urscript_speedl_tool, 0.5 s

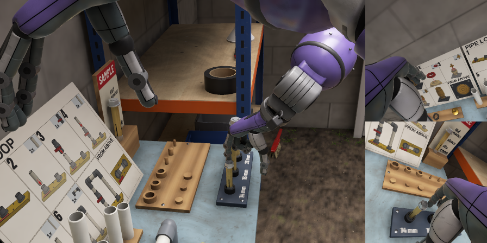R 106 507 771, 0 100 0, -77 0 64, 51, tips 15 2 124, 15 93 126, 6 43 74, -10 40 66. L -103 148 345, 0 100 0, 100 0 8, 96, tips 15 12 123, 21 -106 124, 4 -106 125, -13 -107 122. Base. Camera 597, -3 45 89, 100 7 0

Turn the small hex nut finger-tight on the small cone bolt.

speedl(in_tool([-0.009, -0.003, 0.000, 0.00, 0.00, 0.00]), a=5) # right
rq_move(120) # right
set_thumb([0.000, 0.000, 0.000]) # right
set_index([0.000, 0.001, -0.001]) # right
set_middle([0.000, 0.000, 0.000]) # right
set_ring([0.000, 0.000, 0.000]) # right
speedl(in_tool([0.000, 0.000, 0.000, 0.00, 0.00, 0.00]), a=5) # left
rq_move(0) # left
set_thumb([0.000, 0.000, 0.000]) # left
set_index([0.000, 0.000, 0.000]) # left
set_middle([0.000, 0.000, 0.000]) # left
set_ring([0.000, 0.000, 0.000]) # left
set_base([0.000, 0.000, 0.000])
